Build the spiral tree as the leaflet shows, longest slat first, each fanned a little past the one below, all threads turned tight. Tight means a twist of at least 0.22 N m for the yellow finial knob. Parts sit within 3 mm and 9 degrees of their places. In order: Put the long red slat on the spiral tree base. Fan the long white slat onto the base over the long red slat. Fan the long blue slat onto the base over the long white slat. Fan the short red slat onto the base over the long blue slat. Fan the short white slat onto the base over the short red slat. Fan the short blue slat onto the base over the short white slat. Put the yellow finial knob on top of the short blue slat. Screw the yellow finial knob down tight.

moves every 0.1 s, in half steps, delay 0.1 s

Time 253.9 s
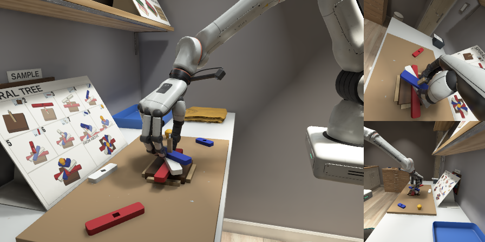C516 R491564405499600500433499426027t521542677i533590678m510590678r486560580l469559572e597445434

Rm499509499r500499505l500498504
Rt500495500i501505500r500498510l501497508
R502496501
R502478501r500499506l500500504
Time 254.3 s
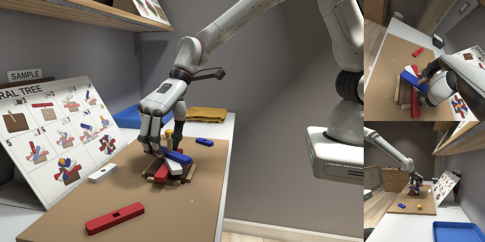C516 R491564405499600500433499426044t521533676i533599678m509599678r486558586l469557578e597445434

R502456501501502498500r500500503l500500503
R500430500501510498500r500500503
R500418496500520500500l501500502
R495424479500530500500l501500502
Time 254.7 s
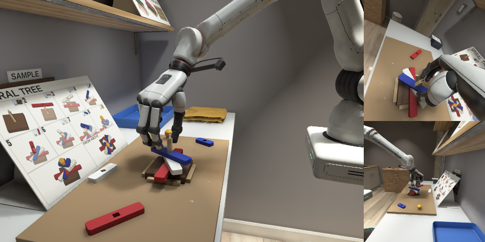C516 R490556405500600500430500428045t521533677i534599678m509600678r486557593l469556583e601443434

R489444461500538500500
R485468451502540501500
R483484450502538501500
R484496453502534501500
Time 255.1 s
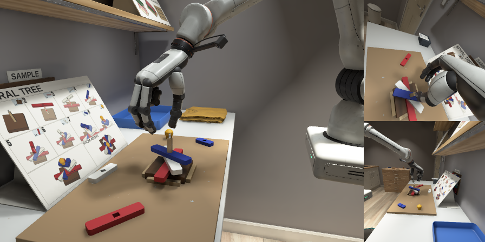C516 R488543398500600500414500449045t521533677i534599678m509600678r486557594l470556585e608440430

R485502455499534502500
R488502459499532502500
R489504461499532502500
R488508459502532501500
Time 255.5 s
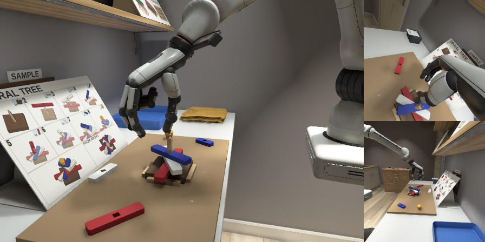C516 R484543388501600500404501472045t521533677i534599678m509600678r486557594l470556585e607441426

R488510459502534501500
R487512458502536501500
R486514454500542500500
R484518448499546502500
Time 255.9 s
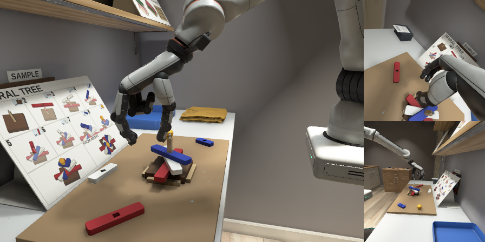C516 R481545379501600500400501498045t521533677i534599678m509600678r486557594l470556585e603444420

R483522446501550503500
R483526446502550501500
R482530448502550501500
R483536450502548501500
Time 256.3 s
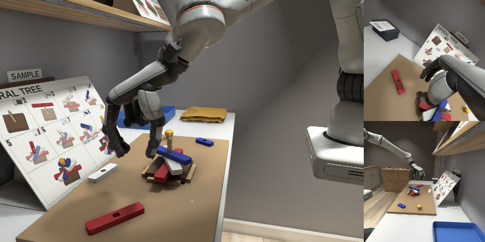C516 R476550368500600499406500534045t521533677i534599678m509600678r486557594l470556585e595451409

R485542451502546501500
R486550454500546500500
R489560463500544500500
R492564471500538500500
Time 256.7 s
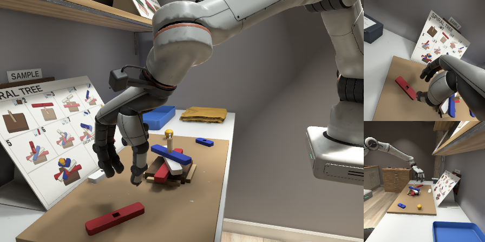C516 R472558357500600500424500564045t521533677i534599678m509600678r486557594l470556585e584466396

R498556484500528500500
R500540494500518500500
R502520501
hold
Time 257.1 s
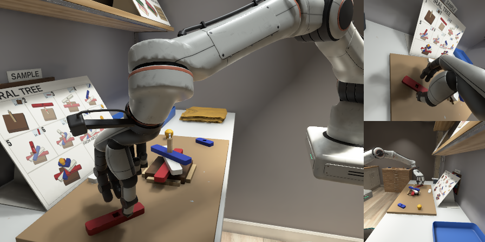C516 R470571353500600500440500580045t521533677i534599678m509600678r486557594l470556585e577482388

hold
hold
R502510501t500502500i500498500
R502520501500502500500t500506500i500495500m500496500
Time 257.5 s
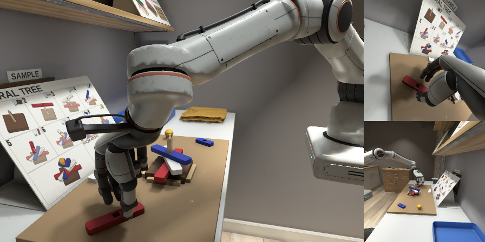C516 R470571353500600500440500580045t521533677i534599678m509600678r486557594l470556585e576482388

R502522501i500495500
R502512501500500500500t500505500i500494500m500496500
R504506501t500505500i500495500m500496500
Rt500505500i500494500m500496500
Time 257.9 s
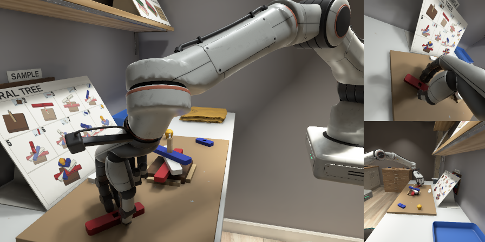C516 R470576353500600500441500581034t521539677i534593678m509596678r486557594l470556585e576485387

Rt500505500i500494500m500496500
R501500503t500505500i500494500m500496501
Rt500501499i499500499m500496500
Rm500495500
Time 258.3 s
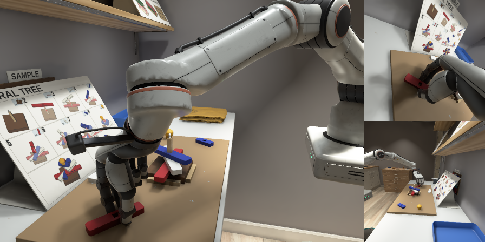C516 R470576353500600500441500581026t521542677i534588679m509591678r486557594l470556585e576485387

Rm500494499
Rt501517496i499491498m500495498r500500498l500500498
R503496503t503532491i498484496m500489495r500500496l500500496
R507482509500504500500t504543484i497480494m499484492r500500496l501500496
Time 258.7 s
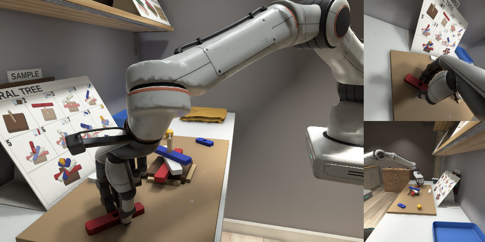C516 R470576353500600500441500581025t521541677i533587677m509587678r486557593l470556585e575485387

R512464520500510500500t505540484i497480493m499482491r500500496l501501496
R519448538500520500500i497478492r500500496l501501496
R530440555500528500500r500500496
R535442563500534500500t505539485r500501496l500501497
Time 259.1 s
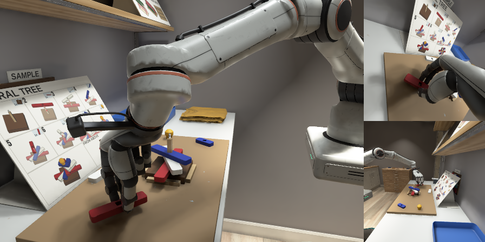C516 R472570357500600500448500585022t521545676i534587678m509588678r486557588l470557579e577480389

R536444566500536500500r499501496l500501497
R535452568503538499500
R535454568503538497500r499501496l500501497
R534456565501538496500
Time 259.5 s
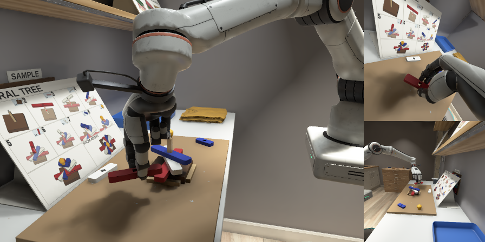C516 R480559371499600499472500596022t521545677i534587678m509588678r486558583l470558575e580471395

R535456568501538498500
R538456571501538498500r500502499l500501499
R540456574501538498500
R539460576503536499500
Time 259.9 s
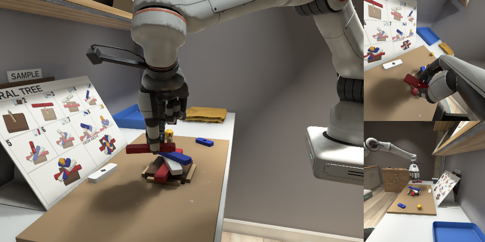C516 R487550385499600499499501600022t521545677i534587678m509588678r486559580l469559573e582465401

R540468574503532497500r500502499
R534486561501524496500
R524502542501514498500
R513508520501506498500
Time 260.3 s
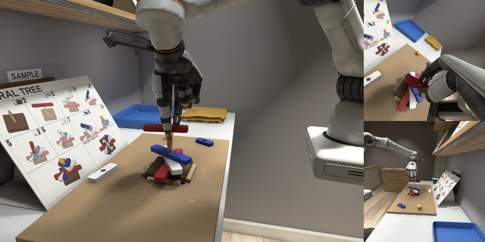C516 R495544400499600499522501598022t521545677i534587678m509588678r486561580l469559573e585458409

hold
R503498503
R501498503503500499500
hold
